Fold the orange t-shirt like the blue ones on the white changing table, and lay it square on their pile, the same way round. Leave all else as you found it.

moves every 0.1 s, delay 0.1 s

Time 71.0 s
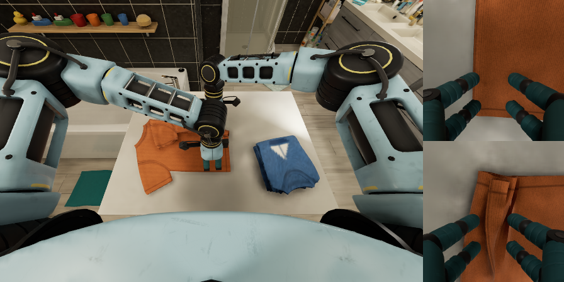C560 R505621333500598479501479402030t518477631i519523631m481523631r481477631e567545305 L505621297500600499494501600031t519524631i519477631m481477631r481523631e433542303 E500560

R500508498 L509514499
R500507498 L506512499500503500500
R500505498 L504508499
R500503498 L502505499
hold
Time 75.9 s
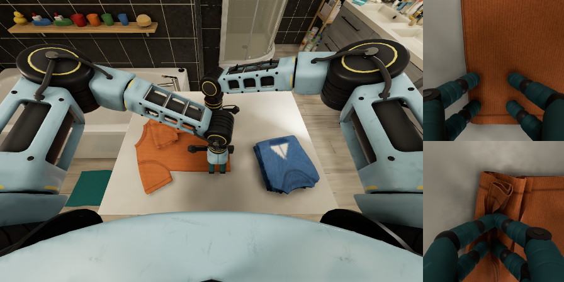C560 R505626333500600494501494400000t518496631i519505632m481503632r481488631e569544305 L508628297500600500500500600030t519523631i519477631m481477631r481523631e437546304 E500560

R500503499506500500500
Lm500499500
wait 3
Lt500500501
hold
Lt499500501r500501501
Lt499500500
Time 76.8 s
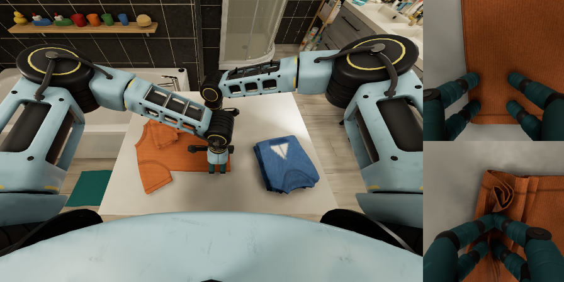C560 R505627333500600500501500400000t518496631i519505632m481503632r481488631e570543304 L508628297500600500500500600030t518523631i519477631m481477631r481523631e437546304 E500560

L500502499
R500500500
L500501499
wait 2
R500501500
R500501501500499500500 Lt501500500r500501500
R500501503500498500500
R500500504501496500500
R500500506501496501500
R500501506500495501500 L500502499
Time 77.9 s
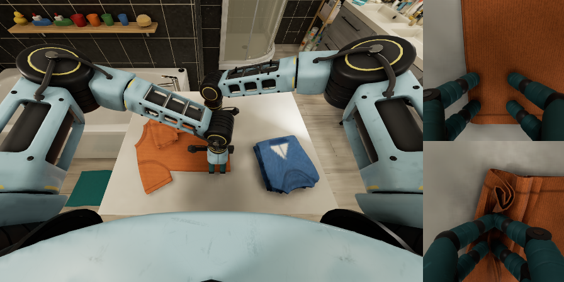C560 R505627334500600500504500400000t518496631i519505632m481503632r481488631e569543304 L508628297500600500500500600030t519523631i519477631m481477631r481523631e437546304 E500560

R500501507500495500500
R500501506500495500500 L500501499
R500501507500495500500
R500501506500494500500
R500501507500494500500
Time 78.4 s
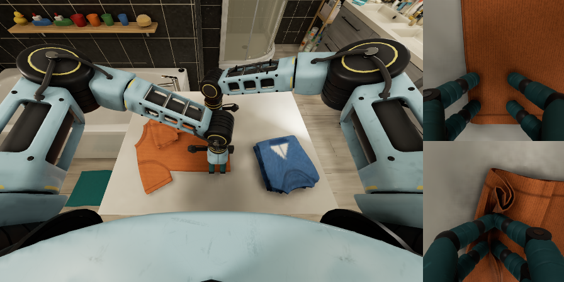C560 R505627337500600500511500401000t518496631i519505632m481503632r481488631e568545305 L508628297500600500500500600030t519523631i519477631m481477631r481523631e437546304 E500560

R500501506500494500500 L500502499
R500501507500495500500 Lt499501500
R500501507501495500500 L500501499
R500501507501495501500
R500501506500495501500
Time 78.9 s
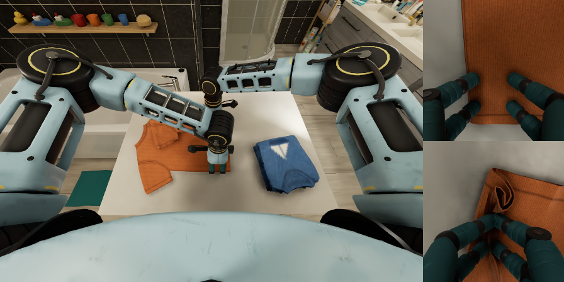C560 R505627340500600500520500402000t518496631i519505632m481503632r481488631e567546305 L508628297500600500500500600030t518523631i519477631m481477631r481523631e437546304 E500560

R500501505500496500500 Lm500500499
R500501503500497500500 L500502499
R500501502
L500501499t501500499m500500501
Lm500500501r500500501
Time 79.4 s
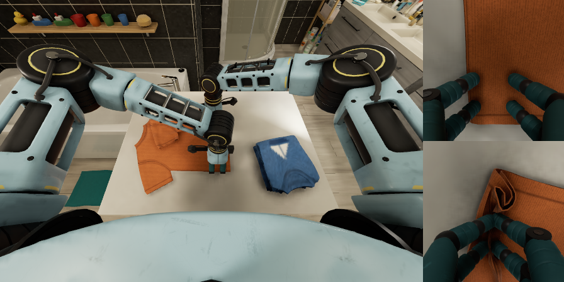C560 R505627342500600500524500403000t518496631i519505632m481503632r481488631e567546305 L508628297500600500500500600031t519524630i519477631m481477631r481523631e437546304 E500560

hold
Lt500501500i500501499
L500502499t500497500i500507498m500506498r500494498
Lt500493498i500512496m500512496r500488496
Lt500491498i500515496m500515495r500484495
L500500499i500510498m500510498r500489497
R500500500 L500500499t500498500i500503500m500502500r500496499
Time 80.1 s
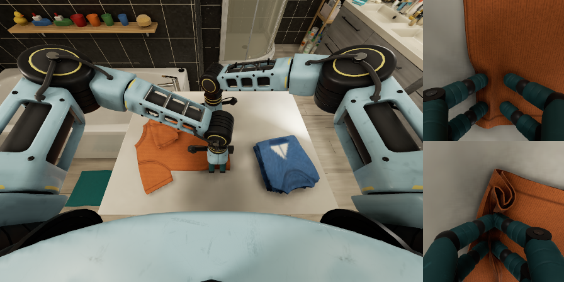C560 R505627342500600500524500403000t518496631i519505632m481503632r481488631e567546305 L508629297500600500500500600010t519516629i519490628m481490627r481511628e437546304 E500560

R500499501 L500501499t500500501i500498502m500498502r500502502
R500498502500502500500 Li500496502m500496502
R500496503500503500500 Lt500501501r500504502
R500494503500505500500 Li500497501
R501493504500506500500 Lt500502501m500498501
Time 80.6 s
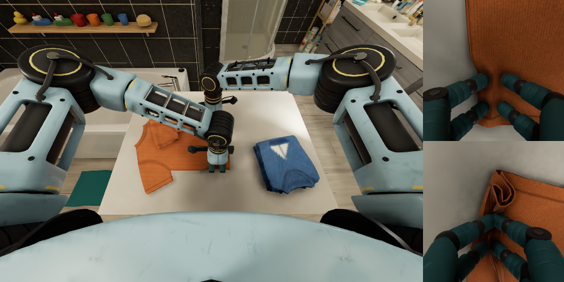C560 R505626343500600500521500402000t518496631i519505632m481503632r481488631e566546305 L508629297500600500500500600012t519516629i519488629m481487629r481512629e437546304 E500560

R501492503500506500500 Li500498501m500497501r500503501
R500491503500506500500 Li500498501
R500491503500506500500 Lt500502501i500498501r500503501
R500491502500506500500 L500502500i500498501m500498501
R500491502500506500500
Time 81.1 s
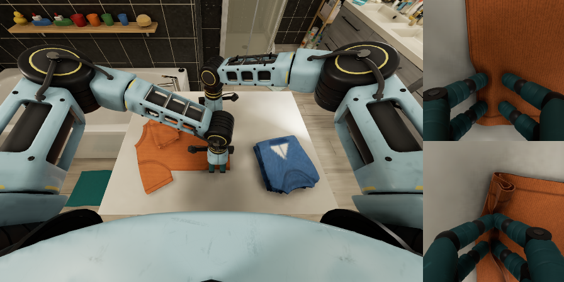C560 R505622345500600500512500401000t518496631i519505632m481503632r481488631e566545305 L508629297500600500500500600014t519516630i519486630m481485630r481514629e437546304 E500560

R500490501500506500500 Lr500503501
R500491501500506500500 L500501499
R500492500500505500500
R500493500500504500500
R500495499500503500500 Lr500502501
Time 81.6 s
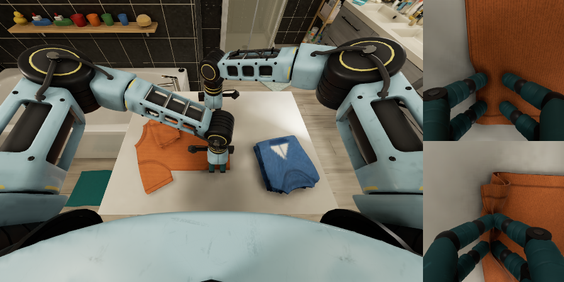C560 R505618346500600500503500400000t518496631i519505632m481503632r481488631e566543305 L508629297500600500500500600015t519517630i519486630m481485630r481515630e437546304 E500560

R500497499
hold
hold
hold
hold
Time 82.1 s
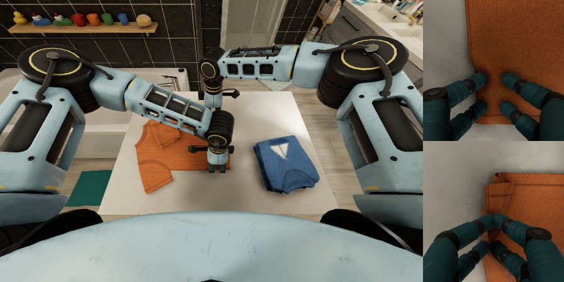C560 R505618346500600500502500400000t518496631i519505632m481503632r481488631e566543305 L508629297500600500500500600015t519517630i519486630m481485630r481515630e437546304 E500560

hold
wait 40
R500499499 L499499499
L499496499
R500498498 L499493499
L498490499500499500500
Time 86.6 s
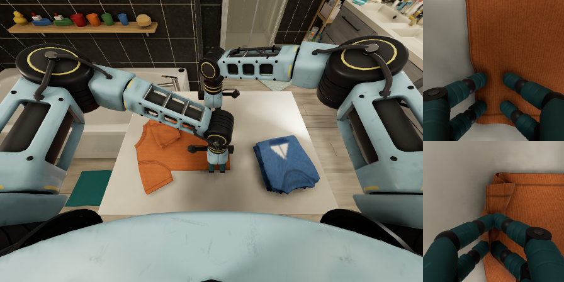C560 R505618345500600500502500400000t518496631i519505632m481503632r481488632e566543304 L508627297500600500500500600017t519518630i519485631m481484631r481516630e437546304 E500560

R500498497 L497488499t500505501i500492501m500493501r500507501
R500498497501501500500 L496487499500498500500
R500498497 L496488499i500493500
hold
L499497500500499500500m500498500
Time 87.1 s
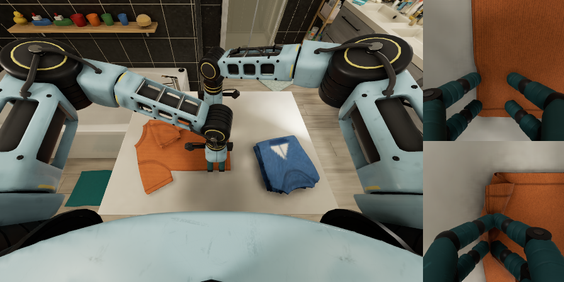C560 R505617345500600501501501400000t518496631i519505632m481503632r481488632e567542304 L507623297500600500498500600029t519523631i519478631m481478631r481522631e435543303 E500560

hold
hold
hold
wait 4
L497498499
R500499498 L493496498500499500500
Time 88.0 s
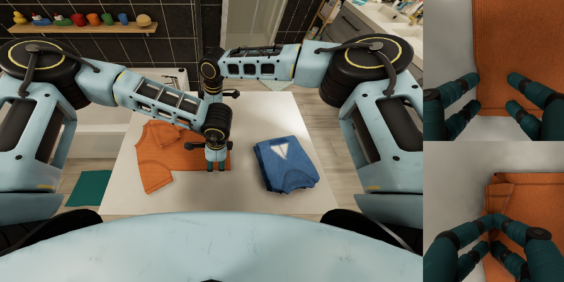C560 R505617345500600501501501400000t518496631i519505632m481503632r481488632e567542304 L506622297500600500497500600029t519523631i519477631m481477631r481523631e434543303 E500560

R500499497 L487493498500497500500
R500499497 L480490498500495500500
R500499496 L473487498500493500500
R500500495 L468486498500491500500
R500500494 L466486497500491500500
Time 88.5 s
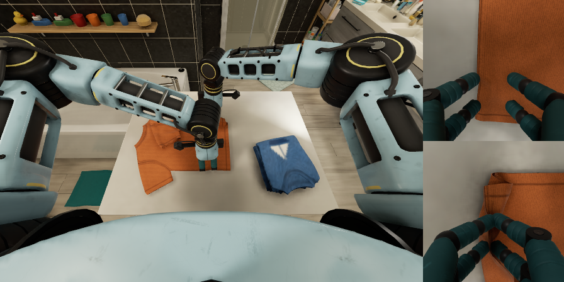C560 R505617344500600501501501400000t518496631i519505632m481503632r481488632e568542304 L497618297500600500489500599029t519523631i519477631m481477631r481523631e424540300 E500560

R500500494502500500500 L465486498500491501500
R501500494504500500500 L466488497500491501500
R501500494507500500500 L467489498500491501500
R501501493508500500500 L467492498500491501500
R501502492508500500500 L467494498500491501500
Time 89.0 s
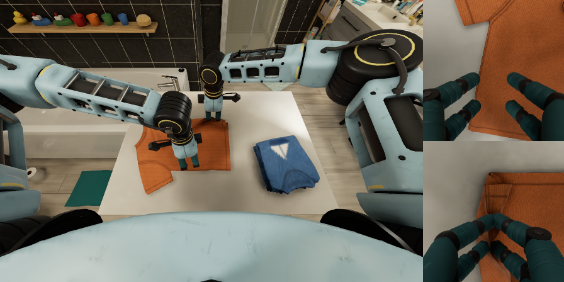C560 R505617341500600508501508400000t518496631i519505632m481503632r481488632e570540304 L482613296500600500475500597029t519523631i519477631m481477631r481523631e408538292 E500560

R500502492508500500500r500543467 L467497499500490500500
R500503492509500500500 L467498499499490500500e471502475
R500503493509500500500 L465499499499490501500e469502472
R501504494509500500500 L464499498500490501500e470504469
R501504494508500500500 L465500498500490501500
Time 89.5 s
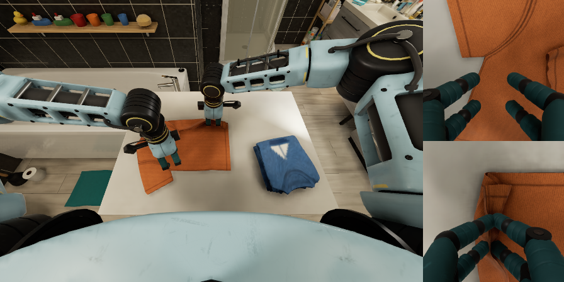C560 R505619339500598521501521402000t518496631i519505632m481503632r481488632e572537303 L466612296501600500460500592029t519523631i519477631m481477631r481523631e393539280 E500560

R501504494508500500500 L468500499500490501500
R501503495509500500500e497494499 L475500499500490501500
R501504495509500500500e496493499 L482500499500490501500
R501504495509500500500 L490500499500493501500
R500505495509500500500 L496499499500496501500
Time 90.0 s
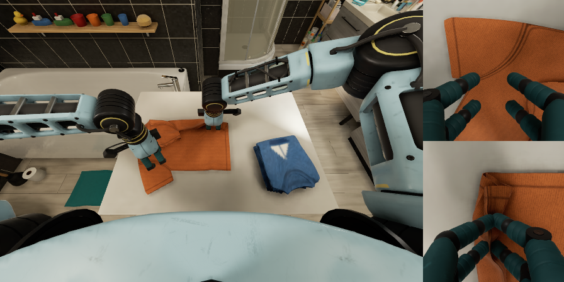C560 R505621337500594534501534406000t518496631i519505632m481503632r481488632e572535303 L456612296501600500447500585029t519523631i519477631m481477631r481523631e385543269 E500560

R500505496509500500500
R501505496509500500500
R501506496509500500500
R501506496509500500500 L501500499
R500505496508500500500
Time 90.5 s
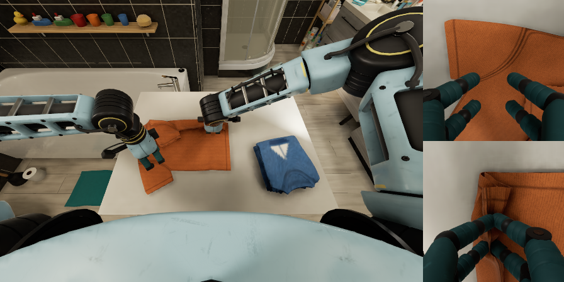C560 R505624336500588547501547412000t518496631i519505632m481503632r481488632e570534303 L455612296500600500446500584029t519523631i519477631m481477631r481523631e385543269 E500560

R500504497506500500500
R500503498505500500500
hold
R501501499
hold
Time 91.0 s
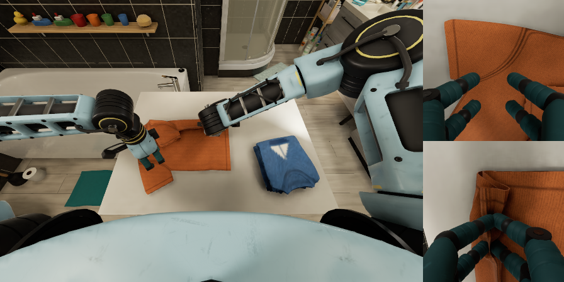C560 R505625336500585553501553415000t518496631i519505632m481503632r481488632e568535303 L455612296500600500446500584029t519523631i519477631m481477631r481523631e385543269 E500560

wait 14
Rt501517489i500467476
Rt501487500i500503498
Rt501485500i500507499
Rt500484501i500507499
Rt500483501i500507499r500543467
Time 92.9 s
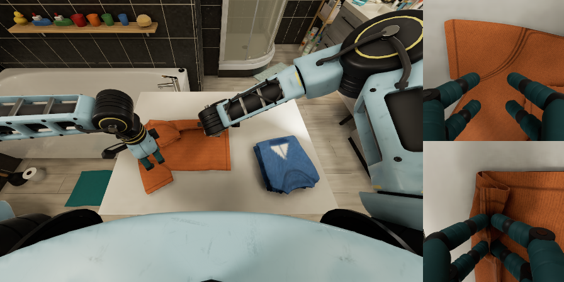C560 R505625336500585553501553415010t519482631i519508631m481503632r481488632e568535303 L455612296500600500446500584029t519523631i519477631m481477631r481523631e385543269 E500560

Ri500509500
Rt500492500i500510500
Ri500511501
hold
hold
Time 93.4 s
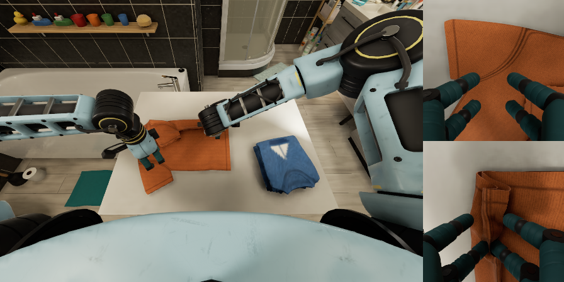C560 R505625336500585553501553415034t519470631i519521631m481503632r481488632e568535303 L455612296500600500446500584029t519523631i519477631m481477631r481523631e385543269 E500560

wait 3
Rt500502500i500506500m500487487r500513491
R501499499m500527497r500479498
R501498499498500500500m500538495r500476498
R501497498496500501500m500540496r500473499
R501497498495500501500m500515501r500491501
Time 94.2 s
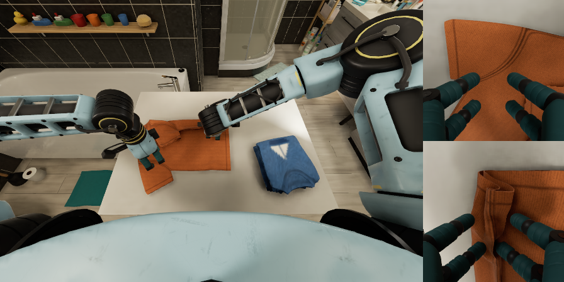C560 R505625336500586551501551414039t519472631i519527631m481526629r481473630e568535303 L455612296500600500446500584029t519523631i519477631m481477631r481523631e385543269 E500560

R501497499494500501500m500497502r500502501
R501497499494499500500m500490504r500507502
R501497499493499500500m500492502r500505501
R501497499493500500500
R501498499493500500500
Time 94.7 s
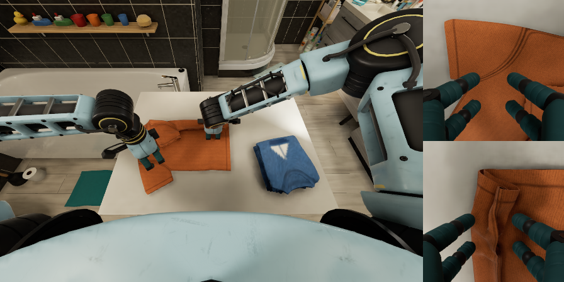C560 R505624336499590543501543410040t519472631i519528631m481529631r481471631e571535303 L455612296500600500446500584029t519523631i519477631m481477631r481523631e385543269 E500560

R502499500492500500500
R502499500490500500500
R503499501489500500500
R504500500488500500500e503503500
R504500501488500501500
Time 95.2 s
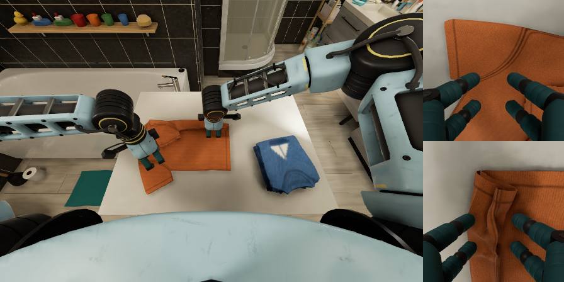C560 R505624336500596530501530404040t519472631i519528631m481528631r481472631e572536303 L455612296500600500446500584029t519523631i519477631m481477631r481523631e385543269 E500560

R505500501488500501500
R505500501488500500500
R506501500489500500500
R506501500491500500500
R506501500494500500500
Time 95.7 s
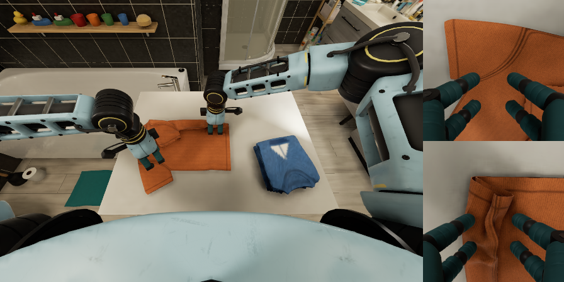C560 R507624336499599512501512401040t519472631i519528631m481528631r481472631e573539303 L455612296500600500446500584029t519523631i519477631m481477631r481523631e385542269 E500560

R507500499496500500500
R507501499496500500500
R508501499496500500500
R508501500496500500500
R508501500497500500500
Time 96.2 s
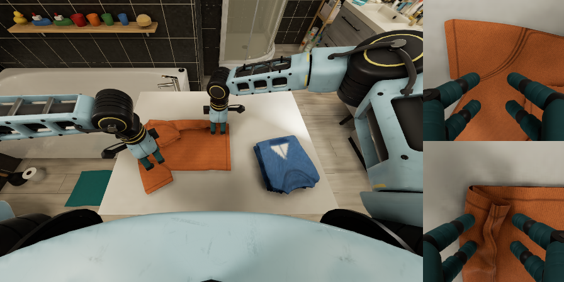C560 R510624336499600504501504400040t519472631i519528631m481528631r481472631e575541303 L455612296500600500446500584029t519523631i519477631m481477631r481523631e385542269 E500560

R507501499497500500500
R506500499
R504500499
hold
hold
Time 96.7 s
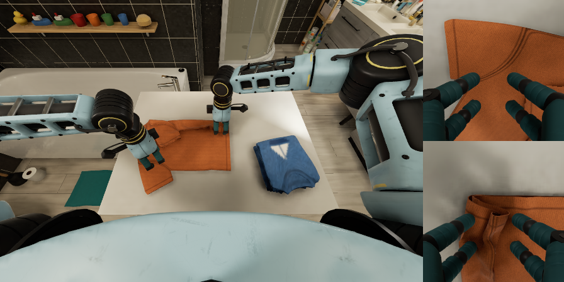C560 R512625336499600501501501400040t519472631i519528631m481528631r481472631e576542303 L455612296500600500446500584029t519523631i519477631m481477631r481523631e385542269 E500560

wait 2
R501497499 L501497499
R501491499e498491500 L501491499e501490501
R501483499e498484500 L501483499e500483500
R501476499e499479500 L501476499e500479500
R501474499e500478500 L501474499e500478500
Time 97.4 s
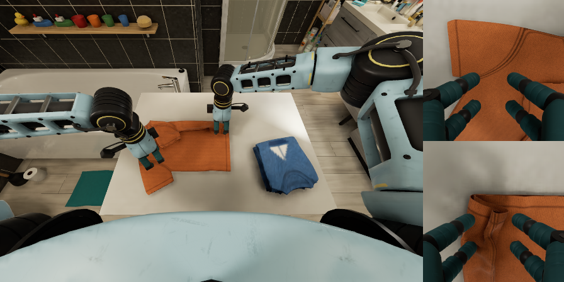C560 R512624336500600501501501400040t519472631i519528631m481528631r481472631e577541303 L455611296500600500446500584029t519523631i519477631m481477631r481523631e385541268 E500560

R501476499e499479500 L500476499e500478500
R501479499e499481501 L500479499e500479501
R500477499e499479501 L501477499e500478501
R501475499e499477501 L501475499e500476501
R501474499e499475500 L501475499e500474501
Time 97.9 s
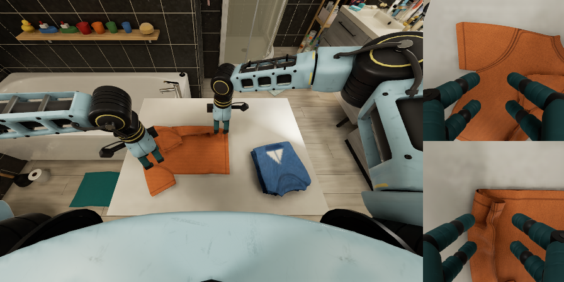C560 R512623336500600501501501400040t519472631i519528631m481528631r481472631e577541303 L455610296500600500446500584029t519523631i519477631m481477631r481523631e385542268 E500560

R501475499e499476500 L501475499e500475501
R501475499e498477500 L501475499e500476501
R501478499e499479501 L501477499e500478501
R501476499e499477501 L501476499e500476501
R501474499e499475501 L501475499e500474501
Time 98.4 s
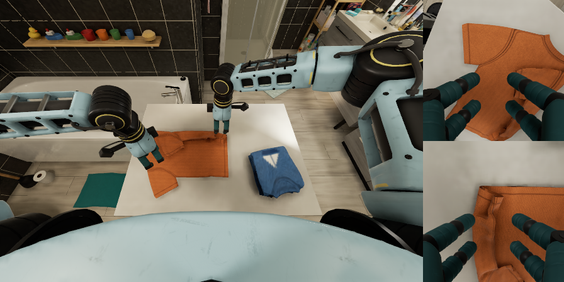C560 R512623336500600501501501400040t519472631i519528631m481528631r481472631e577541303 L455610296500600500446500584029t519523631i519477631m481477631r481523631e385542268 E500560

R501473499e498474500 L501474499e500473501
R501477499e498477501 L501477499e501475501
R501484499e497482501 L501484499e501479502
L500491499
hold
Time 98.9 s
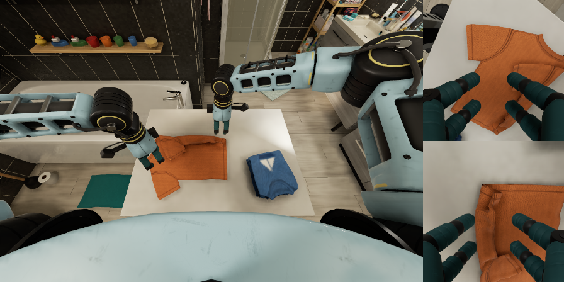C560 R512625336500600501501501400040t519472631i519528631m481528631r481472631e576541303 L455612296500600500446500584029t519523631i519477631m481477631r481523631e385542269 E500560

hold
hold
R501499496t500505500i500495500m500495500r500505500 L501501498
R501501492t500508498i500488497m500488497r500512497 L502504498
R501503487t500504500i500495500m500496500r500505500 L502509497
R501506481t500510497i500485495m500485495r500516495 L502513496
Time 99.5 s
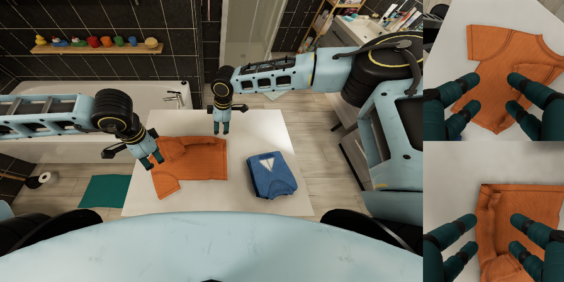C560 R512625335499600501501501400028t519477630i519522630m481522630r481478630e577541303 L455613296500600500446500584029t519523631i519477631m481477631r481523631e386542269 E500560

R501509474499500500500t500499501i500502501m500503501r500498501 L502519495
R501511469m500503501 L502523494
R502514465 L502527492
R502515463e501500500 L502529491500501500500
R502517463 L502530490
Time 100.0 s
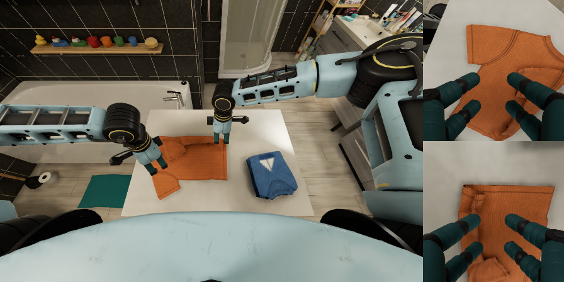C560 R513630323500600501501501400028t519477631i519522631m481522631r481478631e579541302 L456623294500600500446500584029t519523631i519477631m481477631r481523631e386546272 E500560

R502518465 L501529490
R501519468 L501529489
R501519470499501500500 L501528489
R501519472e498507502 L501528489e502518503
R502519474e493508502 L501527489e501519501
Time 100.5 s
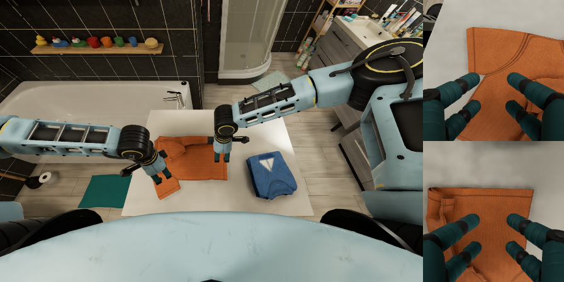C560 R513639308500600500501500400029t519477631i519522631m481522631r481477631e578544303 L456637290500600500447500585029t519523631i519477631m481477631r481523631e388552274 E500560

R501520477 L501526488e500521499
R501521479 L501525488e500521498
R500521482 L500525487
R501522484 L500525486
R501521487 L501523486
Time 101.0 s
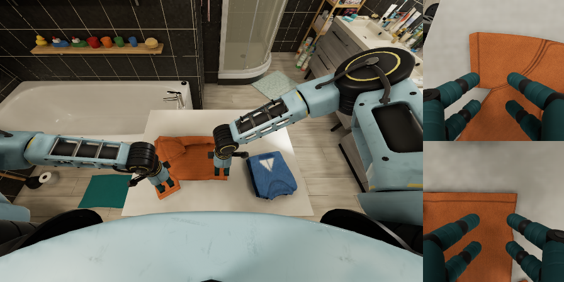C560 R513648299500600500500500400029t519477631i519522631m481522631r481477631e575549304 L456649285500600500447500585029t519523631i519477631m481477631r481523631e389561274 E500560

R501520489 L501520486
R501517492 L501516488500501500500e502513498
R501514494500500500500 L501513489e499513495
R501510496 L500509492
R501507497 L500505495
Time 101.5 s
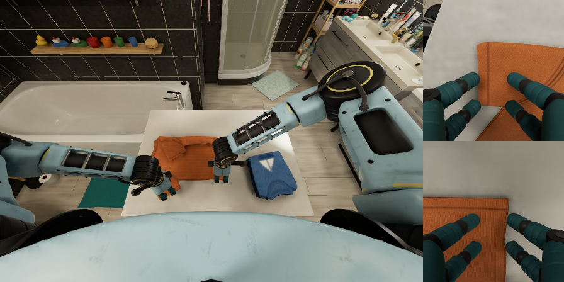C560 R513656296500600500500500400029t519477631i519522631m481522631r481477631e573554304 L457657280500600500448500585029t519523631i519477631m481477631r481523631e389567273 E500560

hold
hold
L501500499
hold
hold
R500502498500499500500 L501502499
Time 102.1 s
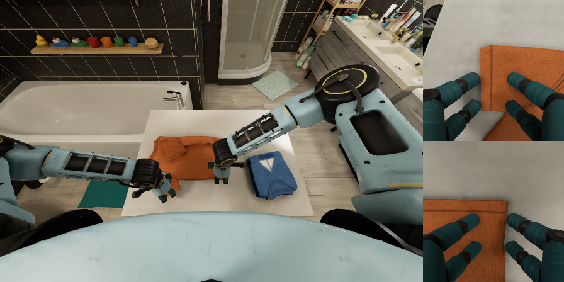C560 R513658295500600500500500400029t519477631i519522631m481522631r481477631e573555304 L456658279500600500448500585029t519523631i519477631m481477631r481523631e389567273 E500560

R501505498e501509499 L501505499
R501508498500498500500e503514498 L501507499
R501509498e504514498 L501509499
R502509498501498500500e500510499 L501509499
R502508498e500509499 L500508499
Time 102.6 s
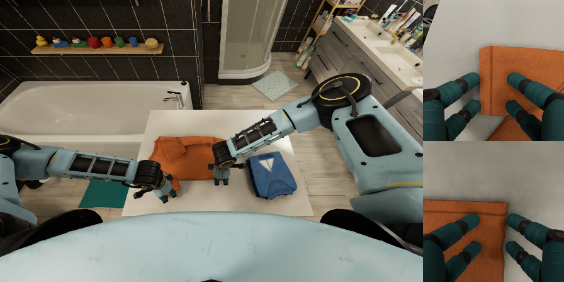C560 R513661295500600500503500400029t519477631i519522631m481522631r481477631e573560304 L456662279500600500448500585029t519523631i519477631m481477631r481523631e390569274 E500560

Re498504500
R501502499
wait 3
L501500499
R500501499 L501501499
R500502499 L501502499
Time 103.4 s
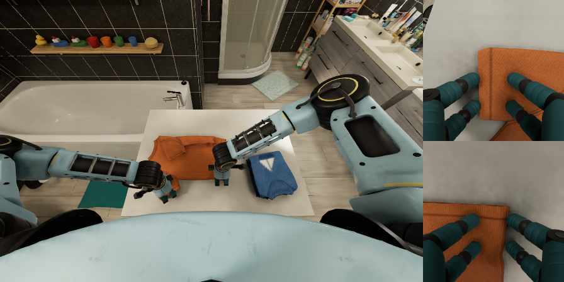C560 R514662295500600500503500400029t519477631i519522631m481522631r481477631e573560304 L456662279500600500448500585029t519523631i519477631m481477631r481523631e390569274 E500560

R500503499 L501502499
R501503499 L501502499500499500500
L501502499
R501503499 L501502499
hold
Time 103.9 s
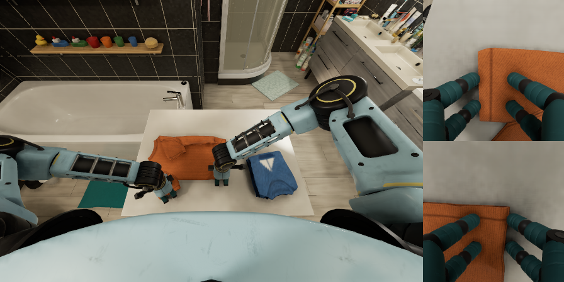C560 R514663295500600500503500400029t519477631i519522631m481522631r481477631e573560304 L457663279500600500447500585030t519523631i519477631m481477631r481523631e391570274 E500560

R501502499t500499500 L500502499
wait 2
Rt500504500i500496500m500496500r500504500 Lt500495500i500504500m500506500r500495500
hold
Ri500495500m500496500 Lt500495500i500504500m500506500r500495500
Rt500504500i500496500m500496500r500504500 Lt500495500i500504500m500506500r500495500
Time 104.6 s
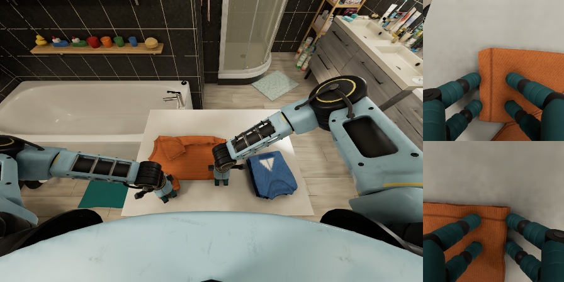C560 R513663295500600501503501400023t519480631i519520631m481520631r481480631e573560304 L456663279500600500447500585023t519519631i519480631m481481631r481520631e390569274 E500560

Rt500504500i500496500m500496500 Lt500495500i500504500m500506500r500495500
Ri500496500m500496500r500503500 Lt500495500i500504500m500506500r500495500
Rt500504500i500496500m500496500r500503500 Lt500495500i500504500m500506499r500495500
Ri500496500m500496500 Lt500495500i500504500m500506499r500495500
R501502498t500504501i500496500m500496500r500503501 Lt500495500i500504500m500506500r500496500
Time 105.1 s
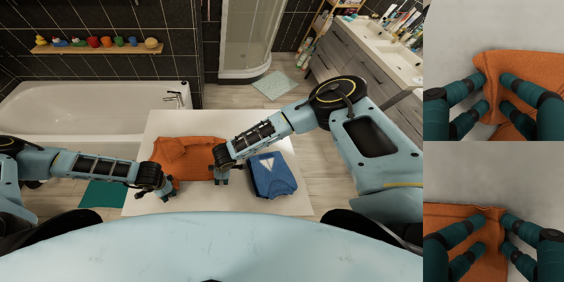C560 R513663295500600501503501400013t519485630i519514631m481515631r481484630e573560304 L456663279500600500447500585011t519513631i519485631m481489631r481513631e390569274 E500560

Ri500501500m500496500r500498501 Lt500495500i500505500r500496500
Rt500504500i500501500m500496500 Lt500495500i500505500m500505500r500496500
R501503498499500500500t500505500m500496500 Lt500495500i500505500m500506500r500495500
R501502498t500505500m500501500 Lt500495500i500506500m500507499
Rt500505500 Lt500495500i500506500m500507499r500499500
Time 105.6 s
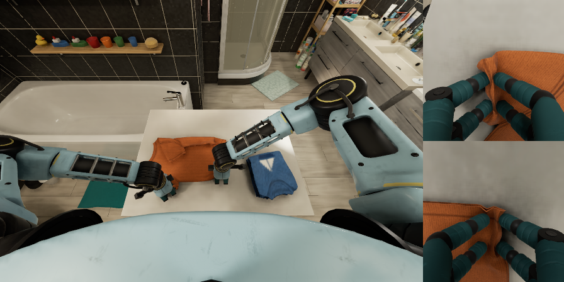C560 R514663295500600501504501400008t519490631i519514631m481509631r481484631e573560304 L456663279500600500447500585002t519507631i519489632m481493632r481510631e390569274 E500560

Rt500505500m500502500 Lt500499499i500507499m500504498r500500499
Rt500505500 Lt500497499i500505498m500506498r500496499
Rt500505500 Lt500486493i500521489m500522488r500479490
Rt500505500 L500502499500500500500t500475486i500535476m500535475r500465478
Rt500505498i500492497m500492497r500507498 Lt500469478i500543464m500543462r500457466
